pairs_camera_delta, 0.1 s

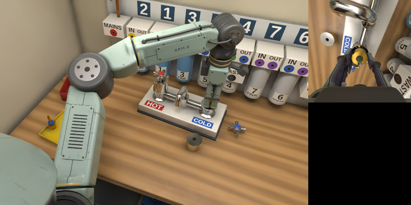R 186 -15 816, -1 70 72, 20 -70 68, 39. Camera 689, 1 -69 -72

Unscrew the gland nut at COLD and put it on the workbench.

position x=+0 y=-1 z=+1 rotation rx=-0.1 ry=+8.0 rz=+8.3 grip=+15
